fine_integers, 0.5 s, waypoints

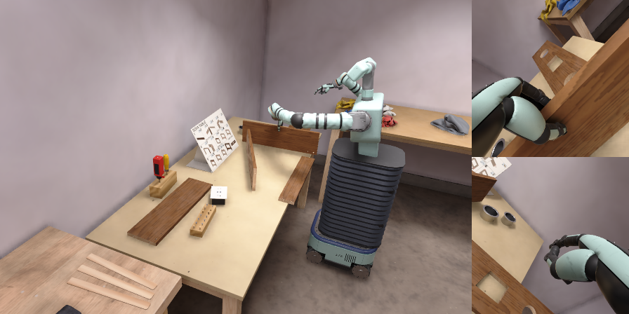R 374 -396 1052, 26 0 -97, 97 1 26, 0, tips 27 65 79, 24 92 102, 5 34 54. L 567 -19 890, -3 -6 -100, -1 100 -6, 14, tips 13 -25 105, 17 -51 105, 4 -51 105. Base. Camera 37 2036 1787, 34 -81 -47, -92 -40 4
37426,-39641,105246,20742,20918,2699,0,2746,6535,7947,2445,9222,10166,477,3357,5382,56669,-1887,89018,80,-31099,890,1367,1265,-2473,10453,1700,-5084,10506,387,-5115,10533,0,0,0

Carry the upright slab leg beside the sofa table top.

37386,-39627,105274,20738,20916,2703,0,2746,6530,7944,2445,9276,10159,474,3350,5436,56630,-1833,86490,87,-31102,887,0,1367,-4562,9747,1680,-3777,10020,327,-4413,10237,0,3,0
